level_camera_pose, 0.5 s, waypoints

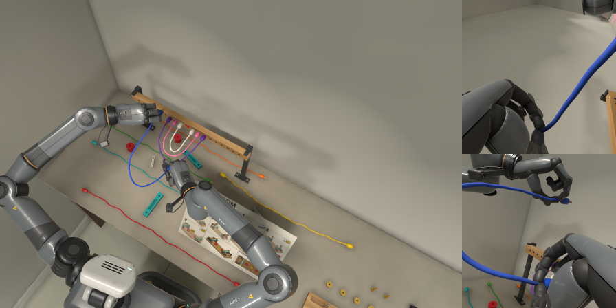R -156 1159 513, -54 74 40, -10 -53 84, 0, tips 17 38 107, 24 50 108, 6 45 63, -14 43 57. L -178 999 641, 64 59 50, -76 61 25, 0, tips 17 -35 107, 24 -50 109, 6 -44 68, -13 -41 61. Base. Camera 1465, 6 89 45, 100 -7 0
R461790378446574540490447584000t500500500i500500500m500500500r500500500 L456750410564559550424561525000t500500500i500500500m500500500r500500500 B500500500

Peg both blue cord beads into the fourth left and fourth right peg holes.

R480789393470580551469441574000t502514493i499488492m500500501r500499500 L452773424559569542421559515000t501496498i500504497
